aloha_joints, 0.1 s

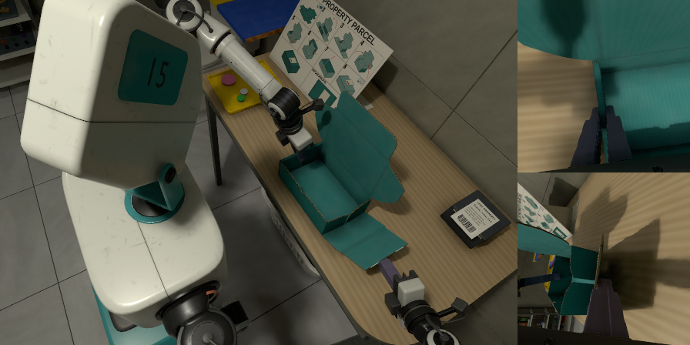R joints 85 76 -99 95 -29 48 -3, 506 -247 76, 32 82 -48, -1 -50 -87, 0. L joints 120 30 -124 107 -86 56 75, 507 112 61, 31 -8 -95, 0 -100 8, 9. Torso joints 282. Base. Camera 73 -311 891, 30 44 -85, 87 -49 5
[2.099, 0.516, -2.156, 1.875, -1.497, 0.986, 1.302, 0.07, 1.477, 1.326, -1.730, 1.661, -0.498, 0.832, -0.057, 0.00, 0.282, 0.000, 0.000, 0.000]

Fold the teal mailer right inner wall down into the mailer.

[2.103, 0.454, -2.155, 1.854, -1.496, 1.021, 1.330, 0.05, 1.498, 1.314, -1.726, 1.704, -0.527, 0.800, 0.002, 0.00, 0.282, 0.000, 0.000, 0.000]
